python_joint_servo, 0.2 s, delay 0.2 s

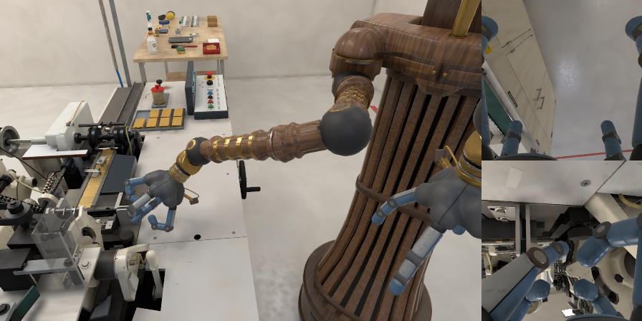R joints -26 102 112 112 144 50 51, 777 -552 71, 68 -34 -65, 73 35 58, 14, tips 0 0 178, 34 0 132, 0 34 132, -34 0 132. L joints 46 104 -71 112 -70 100 -123, 586 148 286, 1 -2 -100, -97 24 -2, 195, tips 0 110 179, 110 0 179, 0 -110 179, -110 0 179. Torso joints 294. Camera 1097 120 764, -63 -52 -58, -64 77 0
right.servo_j([-0.446, 1.772, 1.952, 1.953, 2.514, 0.866, 0.883])
right.gripper.move(0.014)
right.move_thumb(0.000, 0.000, 0.178)
right.move_index(0.034, 0.000, 0.132)
right.move_middle(0.000, 0.034, 0.132)
right.move_ring(-0.034, 0.000, 0.132)
left.servo_j([0.802, 1.821, -1.238, 1.963, -1.216, 1.740, -2.147])
left.gripper.move(0.195)
left.move_thumb(0.000, 0.110, 0.179)
left.move_index(0.110, 0.000, 0.179)
left.move_middle(0.000, -0.110, 0.179)
left.move_ring(-0.110, 0.000, 0.179)
torso.move(0.294)

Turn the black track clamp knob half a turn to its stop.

right.servo_j([-0.391, 1.728, 1.976, 1.840, 2.525, 0.824, 0.906])
right.gripper.move(0.015)
right.move_thumb(0.000, 0.001, 0.179)
right.move_index(0.035, 0.000, 0.132)
right.move_ring(-0.035, 0.000, 0.132)
left.servo_j([0.802, 1.822, -1.238, 1.963, -1.214, 1.741, -2.146])
